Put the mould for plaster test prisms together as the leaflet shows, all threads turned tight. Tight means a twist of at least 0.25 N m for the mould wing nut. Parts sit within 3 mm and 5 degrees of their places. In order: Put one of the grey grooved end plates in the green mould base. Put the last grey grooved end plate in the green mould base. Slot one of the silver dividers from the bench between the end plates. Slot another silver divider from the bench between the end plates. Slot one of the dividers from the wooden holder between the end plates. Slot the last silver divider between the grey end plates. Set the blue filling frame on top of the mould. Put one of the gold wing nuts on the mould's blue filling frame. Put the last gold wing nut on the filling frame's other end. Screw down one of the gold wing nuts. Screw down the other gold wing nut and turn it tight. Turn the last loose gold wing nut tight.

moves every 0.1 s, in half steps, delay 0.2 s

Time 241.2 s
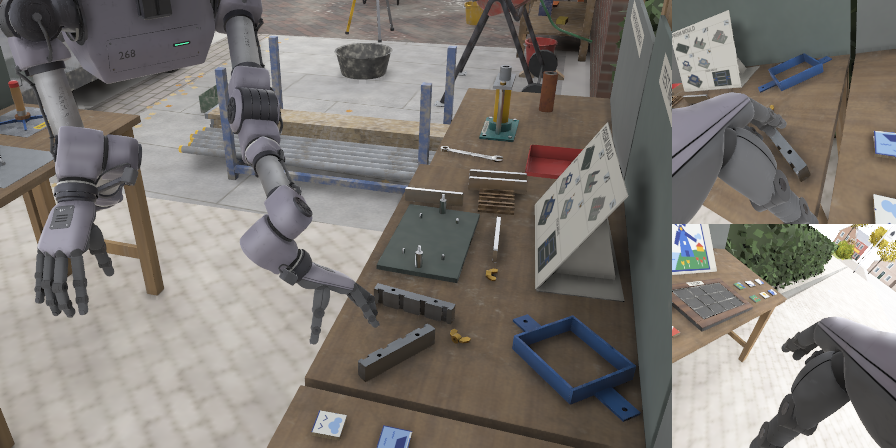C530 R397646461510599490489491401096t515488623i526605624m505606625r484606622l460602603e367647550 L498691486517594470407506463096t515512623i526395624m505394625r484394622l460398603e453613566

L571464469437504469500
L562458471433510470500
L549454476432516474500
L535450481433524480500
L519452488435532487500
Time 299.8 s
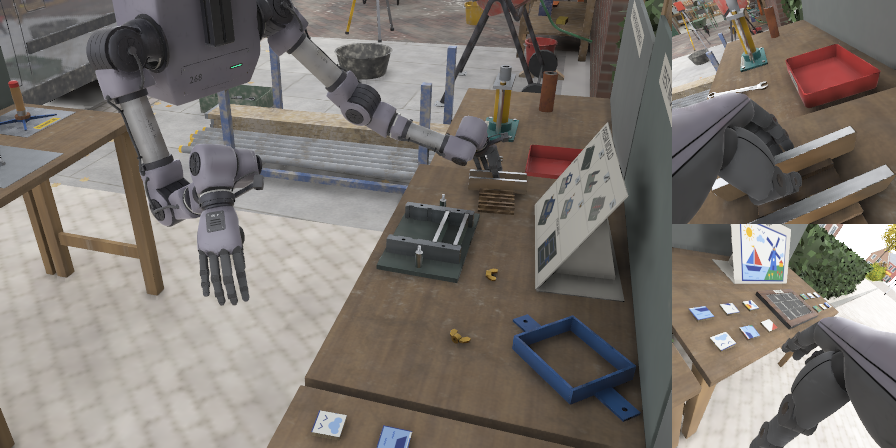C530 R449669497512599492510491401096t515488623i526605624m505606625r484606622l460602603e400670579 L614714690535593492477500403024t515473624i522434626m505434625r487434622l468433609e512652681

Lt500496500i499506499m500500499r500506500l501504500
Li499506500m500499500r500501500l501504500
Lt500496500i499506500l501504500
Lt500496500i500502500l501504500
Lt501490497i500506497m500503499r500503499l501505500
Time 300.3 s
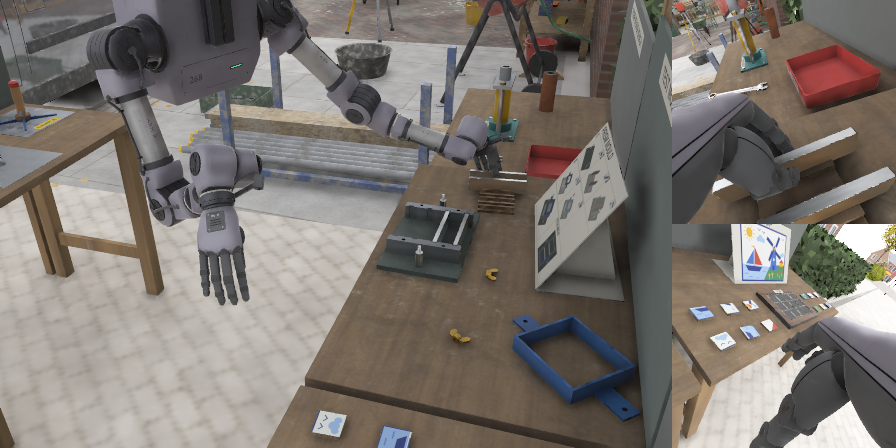C530 R449670498512599492510491401096t515488623i526605624m505606625r484606622l460602603e400670579 L614713690535593492477500403011t515467624i521443625m505438625r488438623l469439609e512652681

Lt502479491i499512494m500506497r500505498
Lt504470486i499517492m500509497r501507498
Lt503472487m500506497
Li498520491m500505498l500503499
Ll500503499
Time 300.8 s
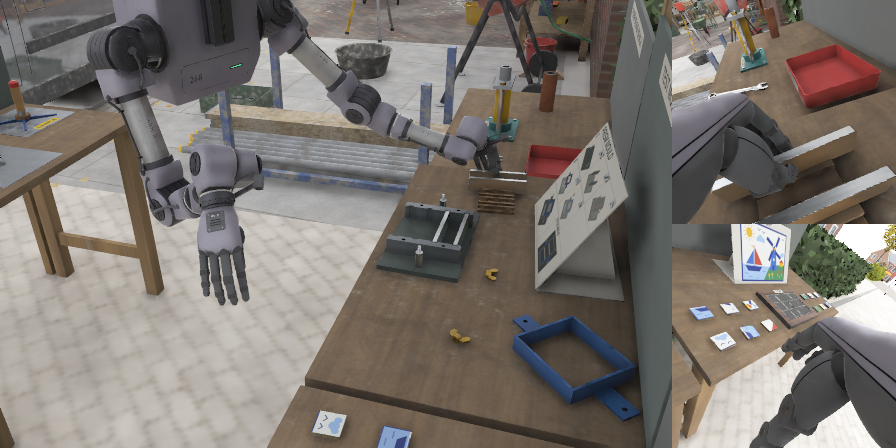C530 R449670498512599492510491401096t515488623i526605624m505606625r484606622l460602603e400670579 L614713690535593492477500403005t515463623i521443625m505442623r488438622l470444609e512652681

Lt504473487l500503499
Ll500502499
L500488498
L500474498
L501452496500502500500
L501434496500504500500r500503499l499501500
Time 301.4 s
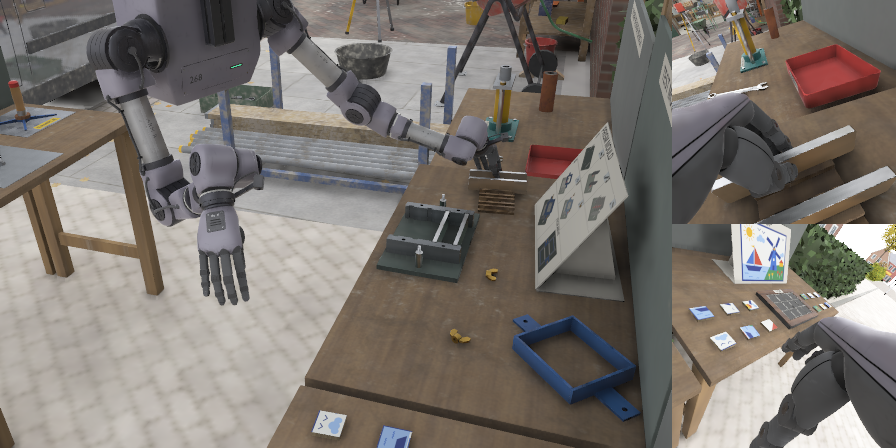C530 R449670498512599492510491401096t515488623i526605624m505606625r484606622l460602603e400670579 L614713690535593492477500403004t515462623i521443626m505443623r488439622l470443609e512652681

L490428489500508500500
L480434479500516500500
L467454464500526500500
L461470454500532500500
L455484448500536500500i498521491l499502499
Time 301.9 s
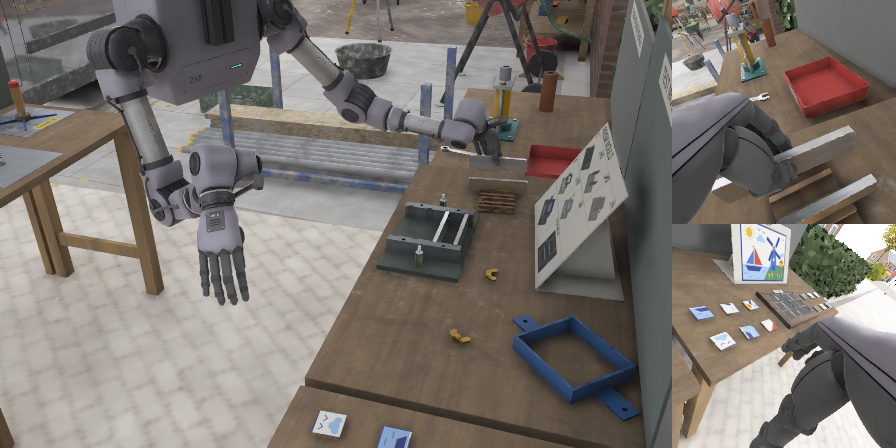C530 R449669497512599492510491401096t515488623i526605624m505606625r484606622l460602603e400670579 L612699687534593490471500404004t515462623i521443626m505443623r488443621l470443609e508654690

L453490444500538500500
L450492441498540500500
L450492439498542500500l499500500
L452490444500540500500
L452490442500540500500
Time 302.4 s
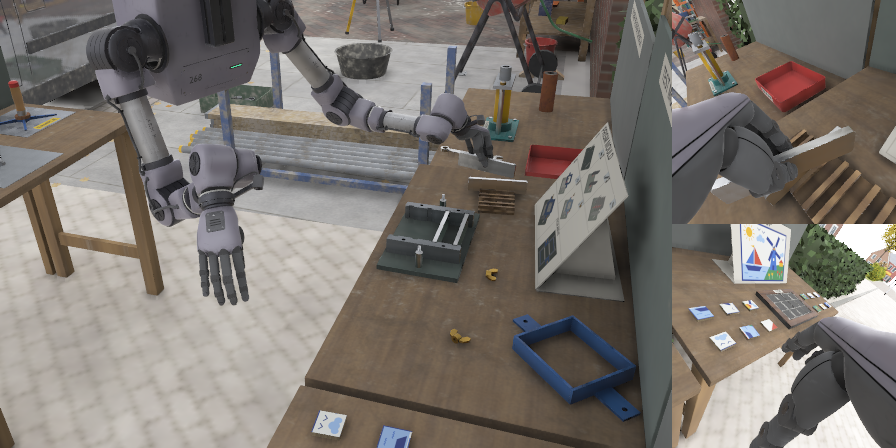C530 R449669497512599492510491401096t515488623i526605624m505606625r484606622l460602603e400670579 L600695673529593480442500418004t515462623i521443626m505443623r488443621l470444609e497659699

L454492442498540501500
L454492442498540501500
L452490442500542500500
L452490442500540500500
L452492442500540500500
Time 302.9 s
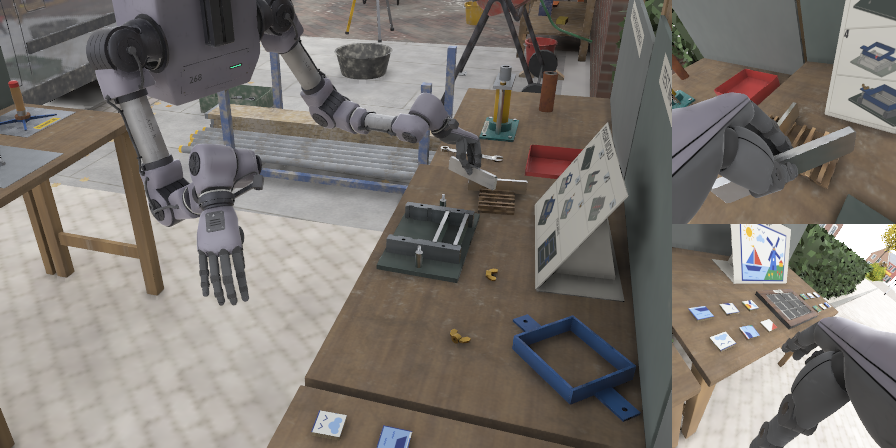C530 R449669497512599492510491401096t515488623i526605624m505606625r484606622l460602603e400670579 L588694660521593471420500441004t515462623i521443626m505443623r488443621l470443609e488662704

L452492444498540500500
L452490442498540500500
L452490442500540502500
L454490440500540502500
L452490440500540500500
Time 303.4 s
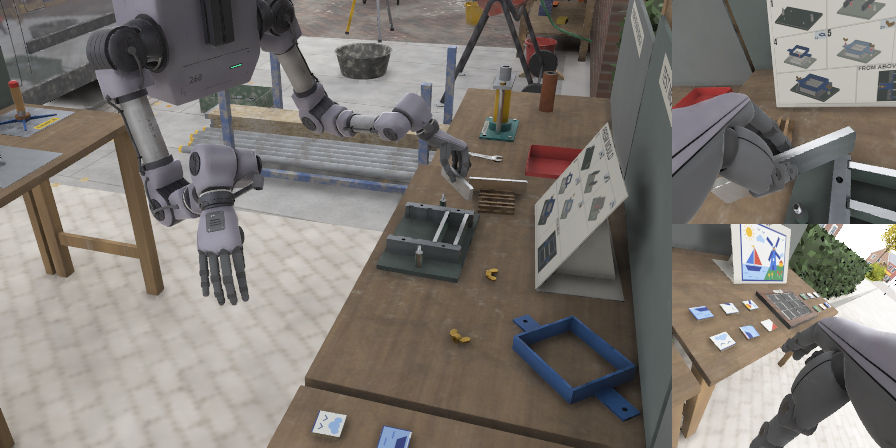C530 R449670498512599492510491401096t515488623i526605624m505606625r484606622l460602603e400670579 L573692643509593465403500476004t515462623i521443626m505443623r488443621l470443609e481666703

L452490440498540500500
L452492440498540500500
L452490440500540500500
L454492442500538502500t504474488i498521490m500505498l499501500
L459500447500534502500
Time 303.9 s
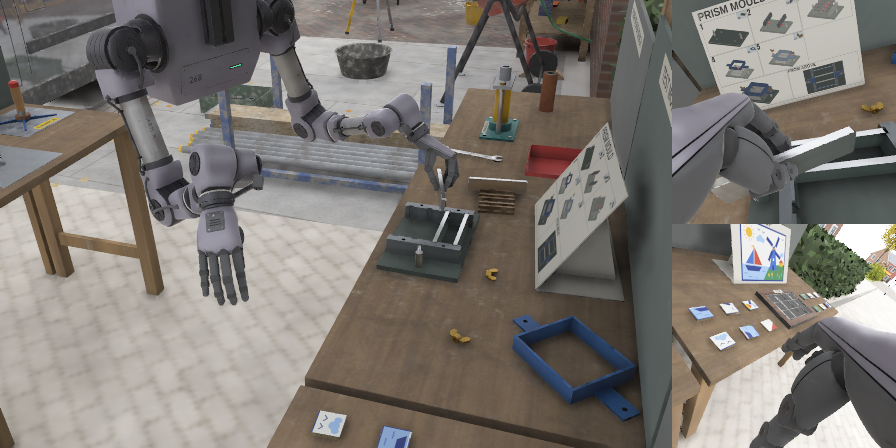C530 R449669498512599492510491401096t515488623i526605624m505606625r484606622l460602603e400670579 L560691628496593464401500511004t515462623i521443626m505443623r488443621l470443609e475669696

L465512455500530500500
L474522469500522500500
L484526480498514500500
L494518492
L499506498500502500500
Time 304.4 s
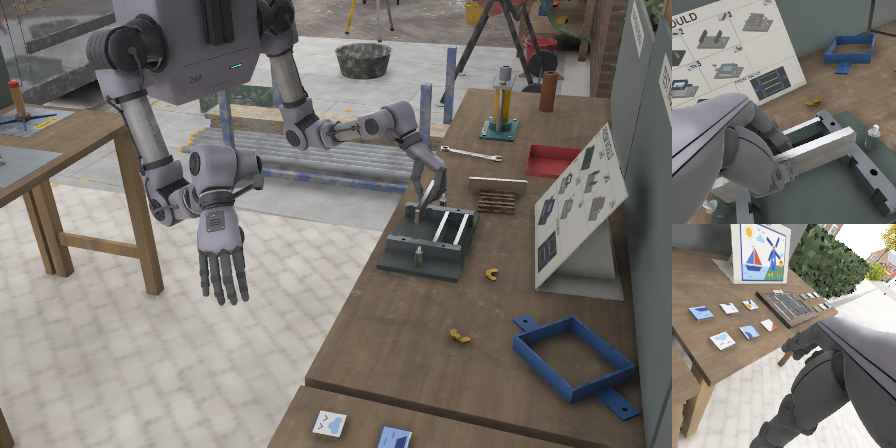C530 R449669497512599492510491401096t515488623i526605624m505606625r484606622l460602603e400670579 L550693615486594467408500539004t515462623i521444626m505443624r488443621l470443609e470672687

hold
hold
hold
hold
L500504500496496499500
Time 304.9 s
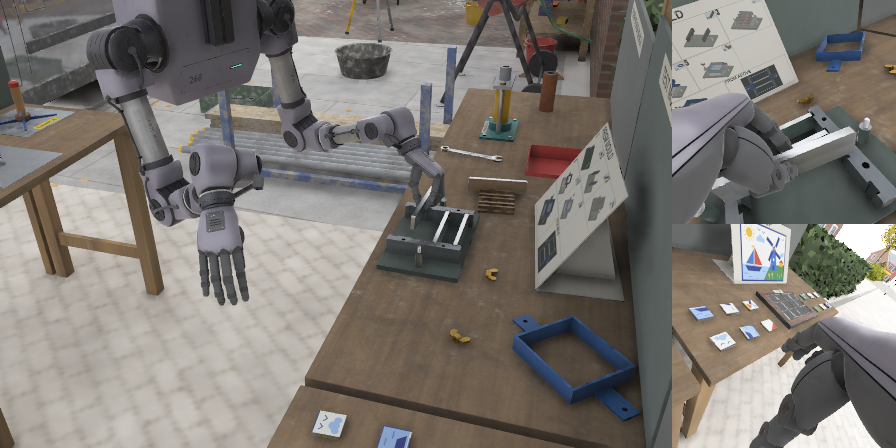C530 R449669497512599492510491401096t515488623i526605624m505606625r484606622l460602603e400670579 L548695614486594468409500541004t515462623i521444626m505443624r488443621l470443609e469672686

L500512502495494497500
L499518504495492495500
L500516502495492495500
L500516500
L502516500499498498500
L502514500
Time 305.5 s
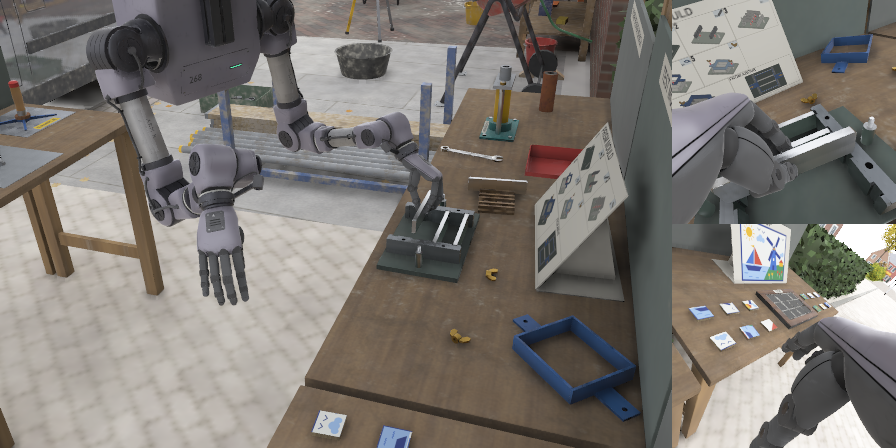C530 R449670498512599492510491401096t515488623i526605624m505606625r484606622l460602603e400670579 L548699614490593464407504537004t515462623i521444626m505443624r488443621l470443609e465673687

L500514500
L500516500
L500522500
L502528500
L500530500
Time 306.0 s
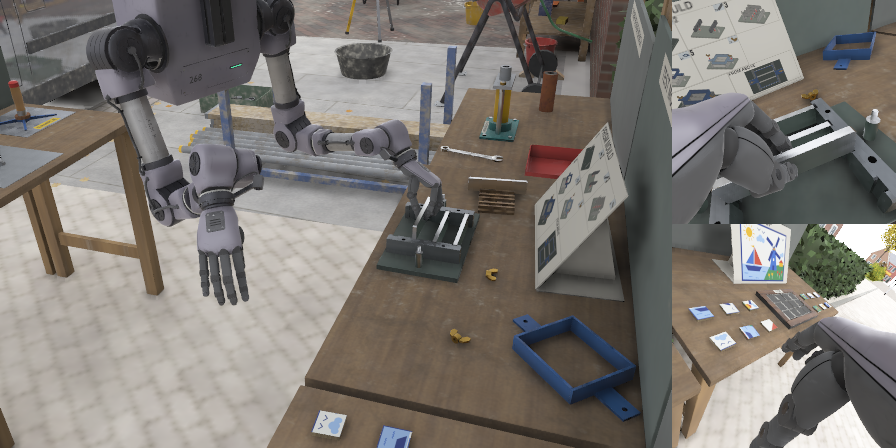C530 R449669497512599492510491401096t515488623i526605624m505606625r484606622l460602603e400670579 L548703614491592463407505536004t515462623i521444626m505443624r488443621l470443609e463673687

L500528500
L500526502
L500518500t505475489i498522490l499501500
Ll499501500
Ll499501500
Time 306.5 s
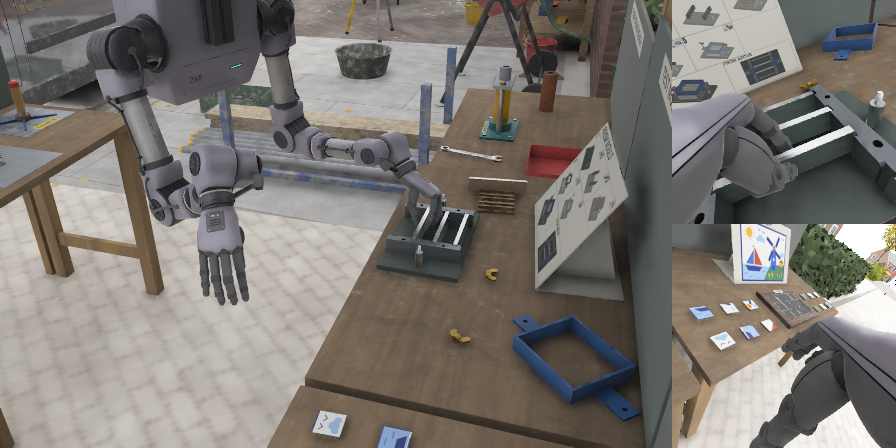C530 R449669498512599492510491401096t515488623i526605624m505606625r484606622l460602603e400670579 L548711614491592463407505536004t515462623i521444626m505443624r488443621l470443609e462673686

Ll499502500
L500502500t503480492i499516493m500504498r500501500l499501500
Lt501493498i500506498m500501499
Lt500501500i500499500m500499500r500499500l500499500
hold
Li500499500m500499500r500498500l500498500
Lt500500499i500499500m500499500l500498500
Lt500503500i500497500m500497500r500497500l499496500
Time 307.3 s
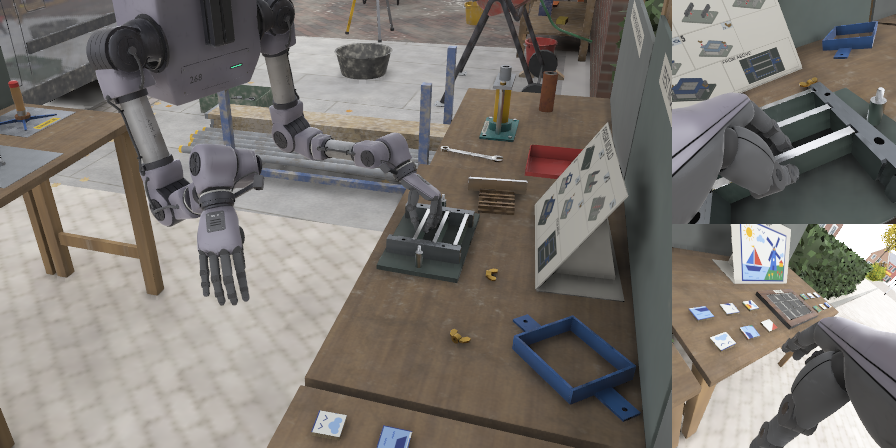C530 R449670497512599492510491401096t515488623i526605624m505606625r484606622l460602603e400670579 L549712614491592463407506536008t516465624i521442626m505442624r488442621l470443609e462673686

Lt500506500i501493499m500494501r500495500l499494500
Lm500494501l499494500
Lm500496501r500496501
L500496500t500501501i500499500
L502478500m500498501
L502456500t500502500i500499500m500496501r500498500l499498500
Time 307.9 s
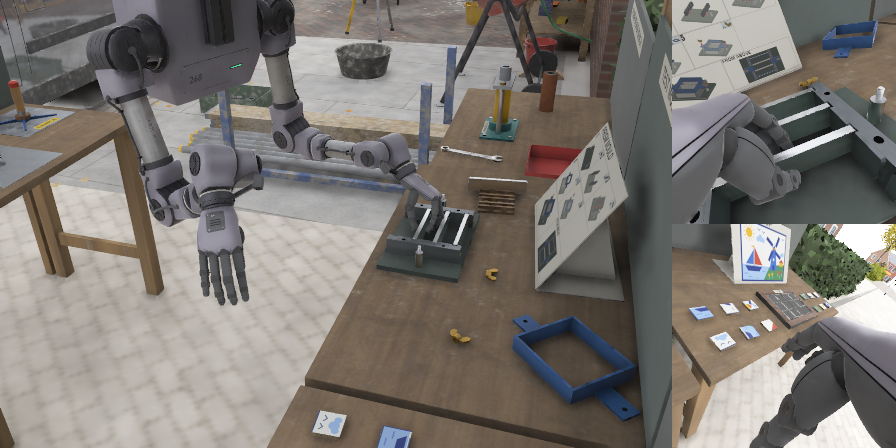C530 R449669497512599492510491401096t515488623i526605624m505606625r484606622l460602603e400670579 L548712614491592463407505536020t515471624i522435625m505436624r488437621l468435609e462673686

L507442506500496500500t500502500m500497501r500498500
L512438511500490500500m500499500
L520448521500484502500m500501500
L528464531500476502500
L538482542502470500500
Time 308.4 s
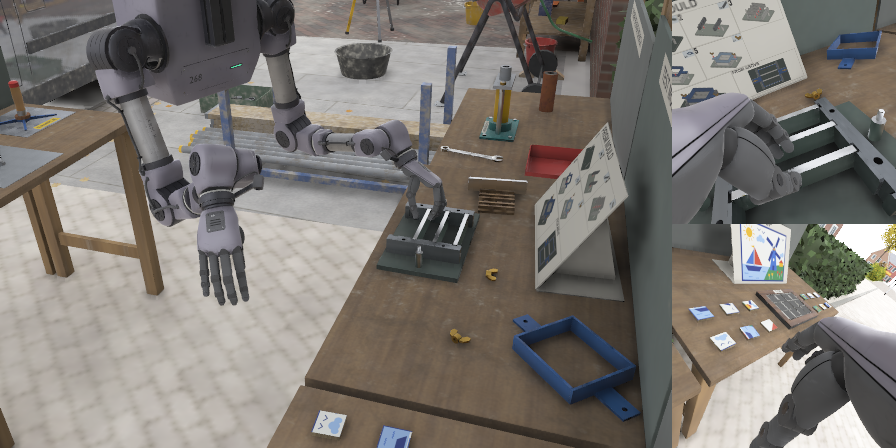C530 R449669497512599492510491401096t515488623i526605624m505606625r484606622l460602603e400670579 L550702615492592463406506533024t515473624i522434625m505432626r488434622l468433609e464673687

L542496547502464500500
L548502550500462502500
L548504550500462502500
L548502550502462500500
L546502548502462500500
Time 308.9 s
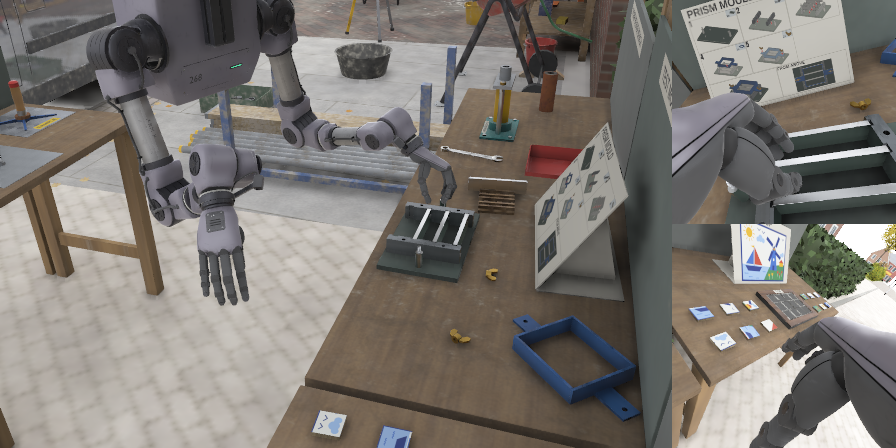C530 R449669497512599492510491401096t515488623i526605624m505606625r484606622l460602603e400670579 L560697626501592462400504506024t515473624i522434625m505434625r488434622l468433609e469671692

L544502547502462500500
L546504550502462500500
L546504548500462500500
L548502548500460502500
L546502548501462502500
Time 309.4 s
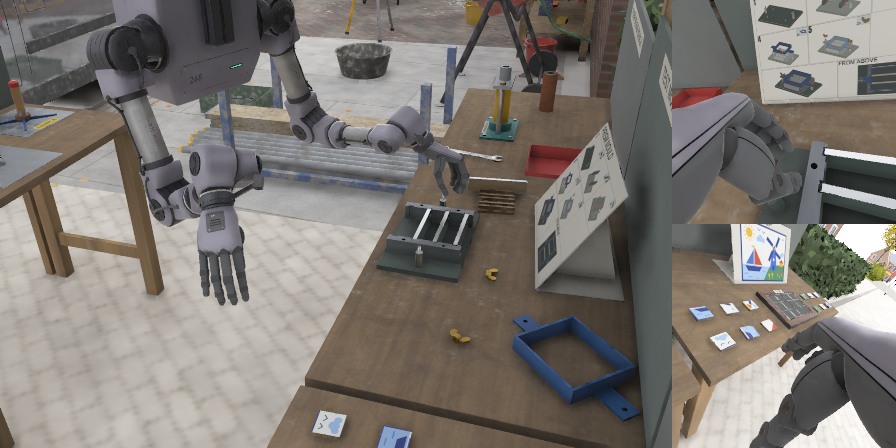C530 R449669497512599492510491401096t515488623i526605624m505606625r484606622l460602603e400670579 L572698638513593465404503473024t515473624i522434625m505434625r488434622l468433609e476670695

L548502550502460500500
L546504550502462500500
L546502548500462500500
L546502548500462502500
L548502548500460502500
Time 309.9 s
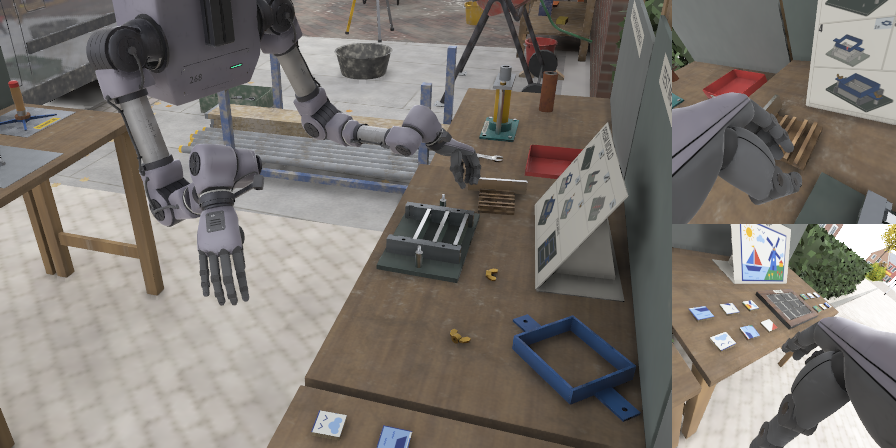C530 R449669497512599492510491401096t515488623i526605624m505606625r484606622l460602603e400670579 L585699651523593471419502442024t515473624i522434625m505434625r488434622l468433609e484667694

L548502548500462500500
L547502546502462500500
L546502548501462502500
L547502546500462502500
L546502548500462500500
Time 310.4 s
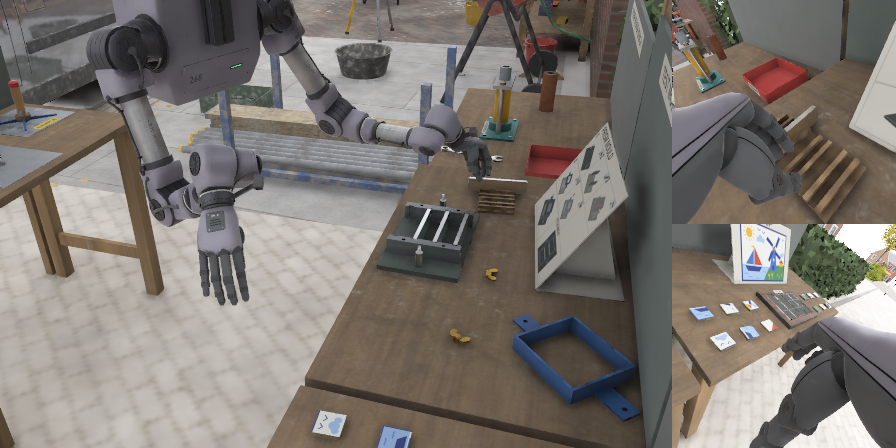C530 R449669498512599492510491401096t515488623i526605624m505606625r484606622l460602603e400670579 L597699664530593480443501418024t515473624i522434625m505434625r488434622l468433609e495663689

L543502545500464500500
L538502538500470500500
L530502530500476500500
L517502516500486500500
hold
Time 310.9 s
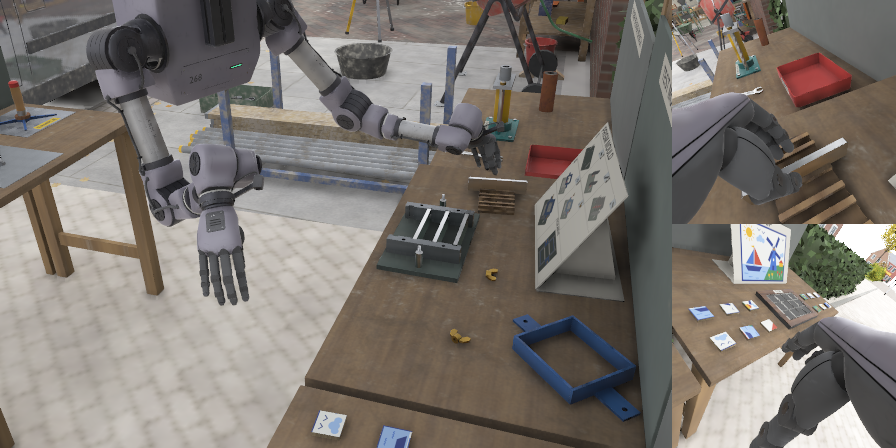C530 R449669497512599492510491401096t515488623i526605624m505606625r484606622l460602603e400670579 L609700676534593489471499404024t515473624i522434625m505434625r488434622l468433609e507656682

L500500500
hold
L500502500
L499520498502500500500
L499540496
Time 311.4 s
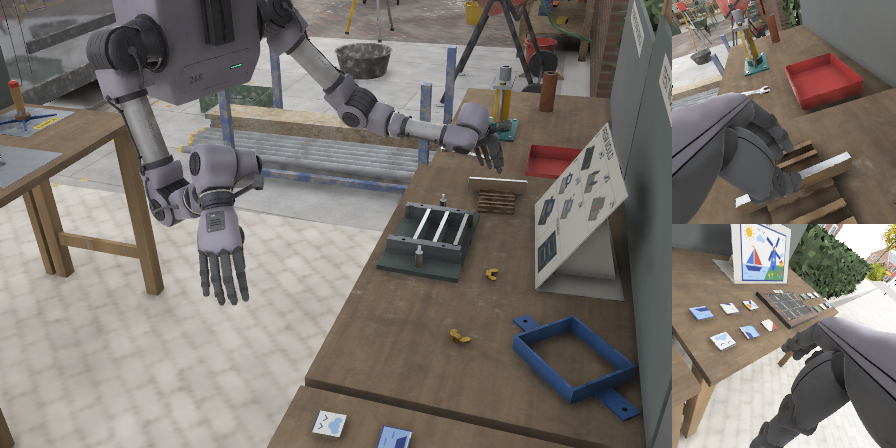C530 R449669497512599492510491401096t515488623i526605624m505606625r484606622l460602603e400670579 L611700678535593491477499403024t515473624i522434625m505434625r488434622l468433609e510654680

L497552495
L499550498
L500540500
L500530500
L500516500
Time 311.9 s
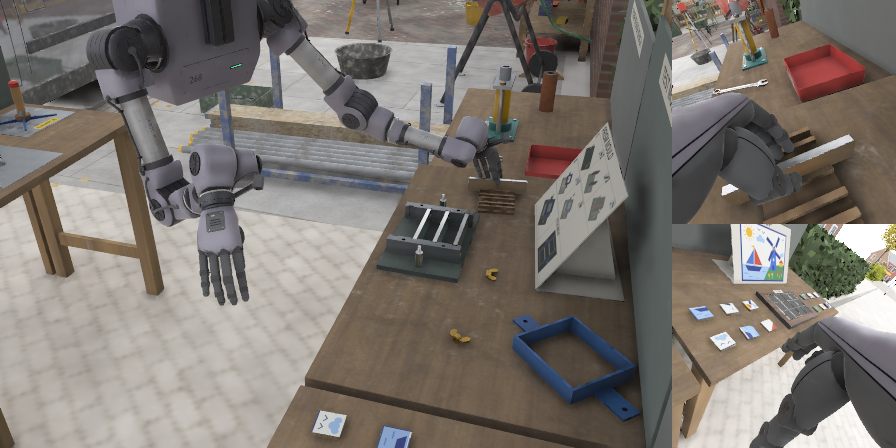C530 R449669497512599492510491401096t515488623i526605624m505606625r484606622l460602603e400670579 L611709677534594492477500403024t515473624i522434625m505434625r488434622l468433609e510654676

L500506500
hold
Lt500498500i500501500m500502500r500502500l500501500
Lt500495500i500504500m500505500r500505500l501504500
Lt500495500m500505500r500505500
Lt500495500i500505500m500505500r500506500l501504500
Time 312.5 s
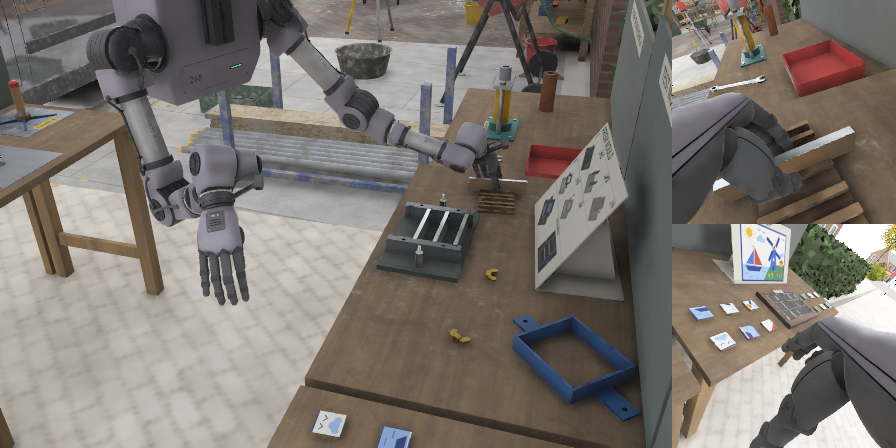C530 R449669497512599492510491401096t515488623i526605624m505606625r484606622l460602603e400670579 L611713677535594492477500403024t515473624i522434625m505434625r488434622l468433609e510654674

Lt500496500i500505500m500505500r500501500l501504500
Lt500496500i500505500m500505500l501504500
Lt500496500i500505500m500506500l501504500
Lt500495500i500505500m500506500r500500499l501504500
Lt500499499i500501499m500502499r500502499l501505500
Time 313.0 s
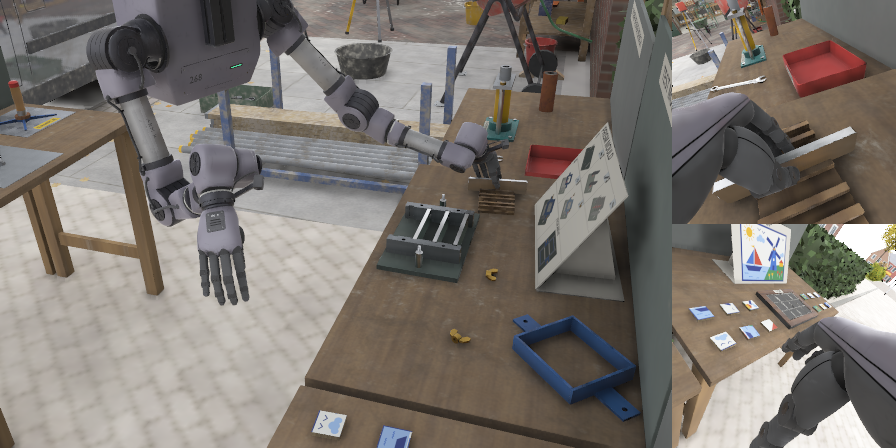C530 R449669498512599492510491401096t515488623i526605624m505606625r484606622l460602603e400670579 L611713677534594492477500403009t515466624i521441625m505442626r488438622l469440609e510654674

Lt501487495i500506497m500504497r500503499l501506500
Lt503475490i499511495m500507496l501504500
Lt504468484i499515493m500509495r500504499l500502499
Lt504469486i499515494r500505498l500503499
Li499516494l500503499
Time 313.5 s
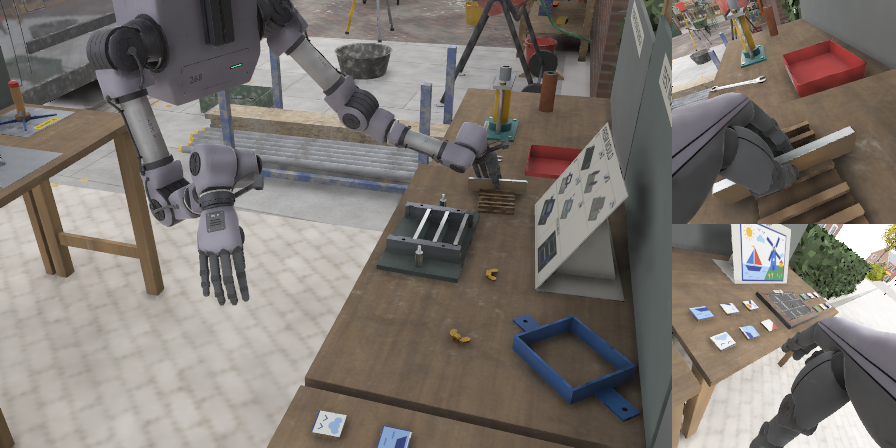C530 R449670498512599492510491401096t515488623i526605624m505606625r484606622l460602603e400670579 L611713677534594492477500403005t515464624i521444625m505444625r488438622l470445610e510654674

Lt504471486m500510495l500502499
Li499516493l500502499
Ll500502499
L500498498l499501500
L500488498
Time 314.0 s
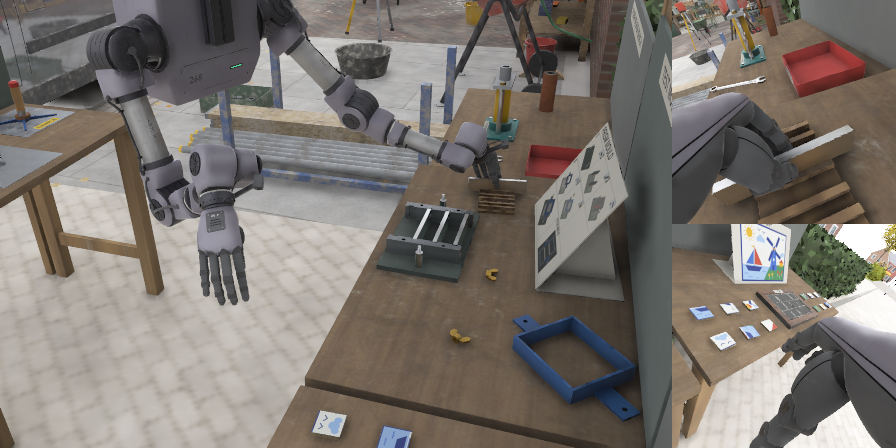C530 R449670498512599492510491401096t515488623i526605624m505606625r484606622l460602603e400670579 L611713677535593492477500403004t515463624i521444625m505444625r488438622l470445609e510654675

L500474498
L500452500
L498436500502502499500l499502499
L490428491500510498500
L478436480500516500500
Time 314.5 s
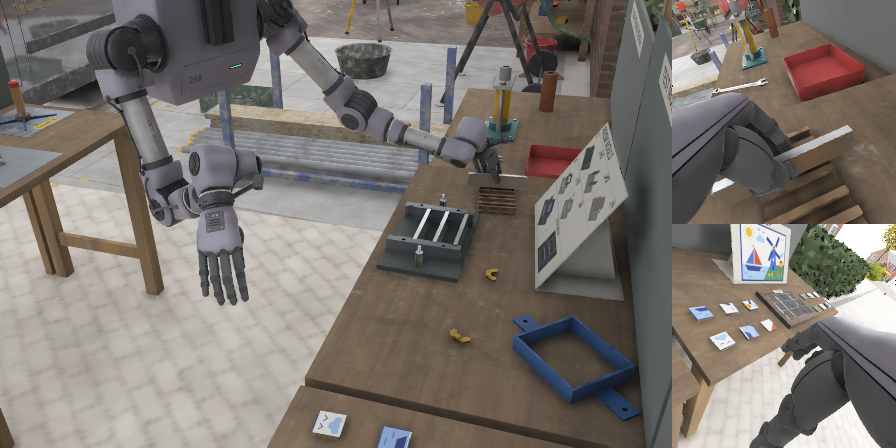C530 R449669497512599492510491401096t515488623i526605624m505606625r484606622l460602603e400670579 L610707677535594492477500403004t515462624i521443625m505444625r488442620l470444609e509654676

L464452471500526500500l499500500
L455472465500532500500
L447484461500536500500
L446490459500538502500
L445490454500542502500
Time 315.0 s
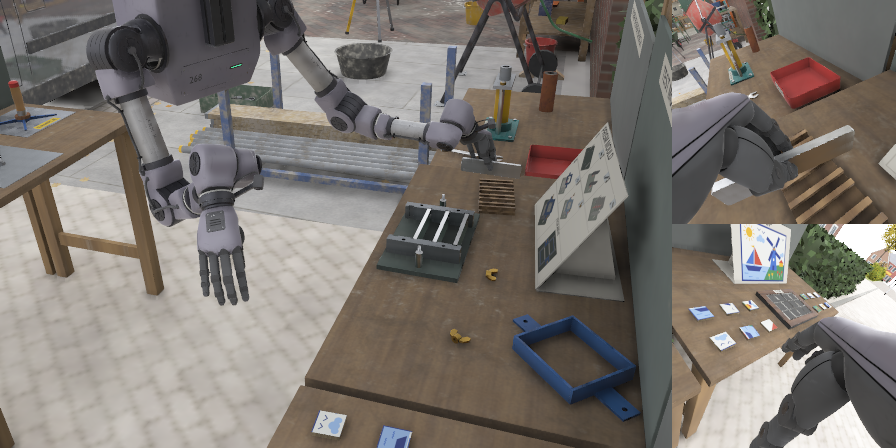C530 R449669497512599492510491401096t515488623i526605624m505606625r484606622l460602603e400670579 L602696670533593486458501409004t515462624i521443625m505443625r488443620l470444609e502659686

L443492454500542500500
L443492456500540500500l499501500
L444492456498540500500l499501500
L447492455498540500500l499501500
L445492454500542502500l499501500
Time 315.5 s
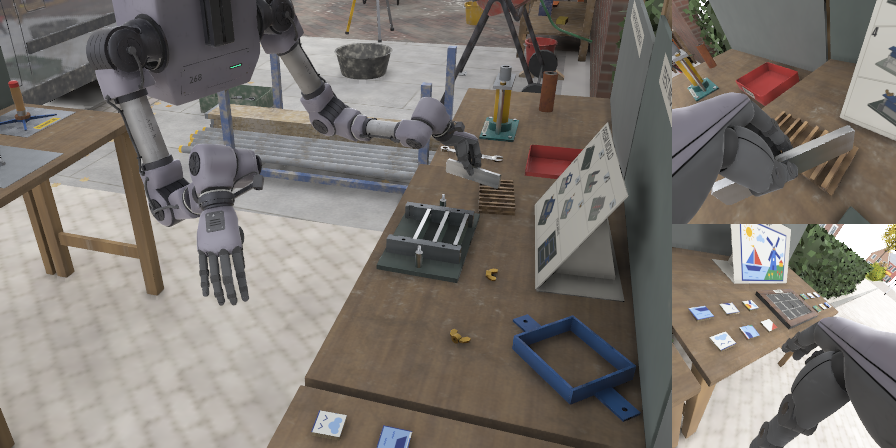C530 R448669497512599492510491401096t515488623i526605624m505606625r484606622l460602603e400670579 L587694659525594476429501429004t515462624i521443625m505443625r488443620l470444609e489665695

L445492454500540502500l499502500
L447492455498540500500l499502500
L445492454498540500500l499502499
L445492454500540502500l499502499
L447490455500540502500l499502499
